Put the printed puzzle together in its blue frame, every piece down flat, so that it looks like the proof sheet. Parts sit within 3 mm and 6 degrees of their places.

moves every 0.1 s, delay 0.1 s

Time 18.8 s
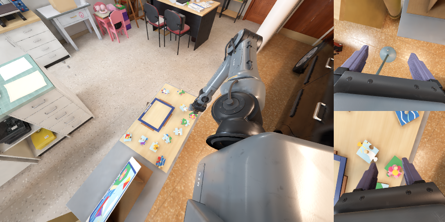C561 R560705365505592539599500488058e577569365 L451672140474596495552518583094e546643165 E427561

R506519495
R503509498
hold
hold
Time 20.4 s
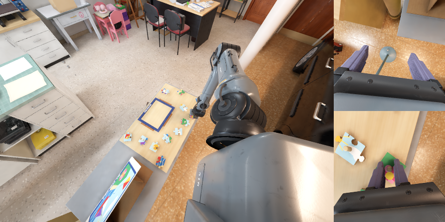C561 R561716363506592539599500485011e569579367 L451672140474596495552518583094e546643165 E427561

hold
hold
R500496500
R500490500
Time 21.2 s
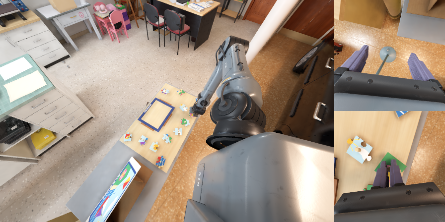C561 R557706365505592539599500488010e575570366 L451672140474596495552518583094e546643165 E427561

R458491515499494500500
R454497517500494500500
R452499518500494500500
R451500517500493500500
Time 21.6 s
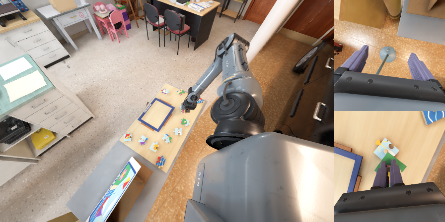C561 R537704372501592539600500498010e571572367 L451672140474596495552518583094e546643165 E427561

R452500518500493500500
R452500518500493500500
R452500518500493500500
R452500518501493500500
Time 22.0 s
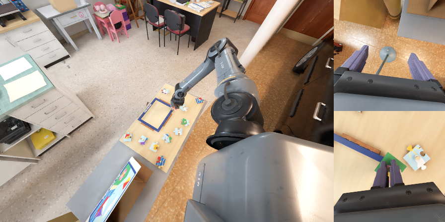C561 R516704380497592538600500509010e563578368 L451672140474596495552518583094e546643165 E427561

R452499517501493500500e472511501
R452499517500493500500
R452501518500494500500 L500500500
R454504517500494500500
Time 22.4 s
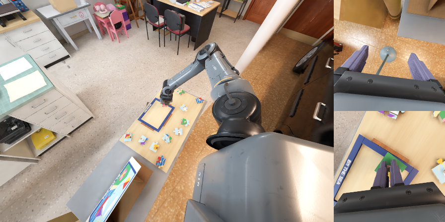C561 R495704388493592538598500519010e550583368 L451672140474596495552518583094e546643165 E427561

R458508515500494500500
R468512512500495500500
R480513507
R492512503
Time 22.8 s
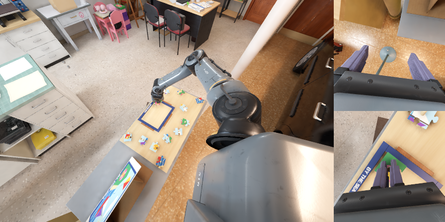C561 R480709394491592537597500525010e539589366 L451672140474596495552518583094e546643165 E427561

R498508501501499500500
hold
hold
hold
R500503499
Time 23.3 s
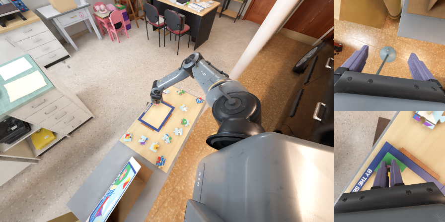C561 R480711394490592538597499526010e538590365 L451672140474596495552518583094e546643165 E427561

R499506499
R499507499
R500505500
R500506500
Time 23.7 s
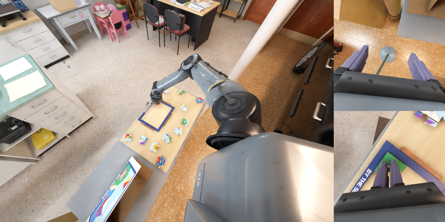C561 R480713394490592538597499526010e536592364 L451672140474596495552518583094e546643165 E427561

R500507500
hold
hold
R500500500500500500511
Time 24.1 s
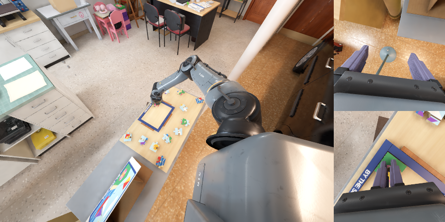C561 R480715394490592538597499526010e536593364 L451672140474596495552518583094e546643165 E427561

hold
hold
hold
R500499500500500500537
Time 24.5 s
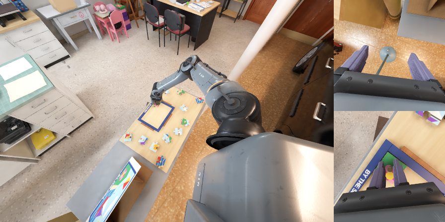C561 R480715393490592538597499526021e536593364 L451672140474596495552518583094e546643165 E427561

R500494500
R501487501
R506480504500502500500
R513477507500505500500
